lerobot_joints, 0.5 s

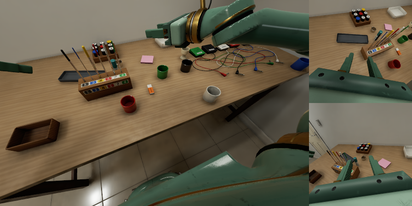R joints 120 70 -91 136 54 -48 77, 569 -172 1051, 83 48 -26, 50 -87 0, 50. L joints 111 66 -72 118 109 -79 44, 577 233 1013, 58 -39 -71, -55 -83 0, 42. Torso joints 170. Base. Camera 214 -27 1190, 53 -21 -82, -37 -93 0
{"right_j1.pos": 120.2, "right_j2.pos": 70.0, "right_j3.pos": -90.6, "right_j4.pos": 136.3, "right_j5.pos": 53.9, "right_j6.pos": -48.3, "right_j7.pos": 76.7, "right_grip.pos": 45, "left_j1.pos": 110.8, "left_j2.pos": 66.5, "left_j3.pos": -71.5, "left_j4.pos": 118.4, "left_j5.pos": 109.0, "left_j6.pos": -78.7, "left_j7.pos": 43.9, "left_grip.pos": 38, "t1.pos": 170.1, "forward.pos": 0.0, "left.pos": 0.0, "turn_left.pos": 0.0}

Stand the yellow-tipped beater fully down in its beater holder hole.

{"right_j1.pos": 120.6, "right_j2.pos": 70.8, "right_j3.pos": -90.5, "right_j4.pos": 136.0, "right_j5.pos": 55.0, "right_j6.pos": -47.7, "right_j7.pos": 75.3, "right_grip.pos": 45, "left_j1.pos": 110.8, "left_j2.pos": 66.4, "left_j3.pos": -71.6, "left_j4.pos": 118.4, "left_j5.pos": 109.0, "left_j6.pos": -78.8, "left_j7.pos": 44.0, "left_grip.pos": 38, "t1.pos": 170.1, "forward.pos": -0.1, "left.pos": 0.2, "turn_left.pos": 0.0}
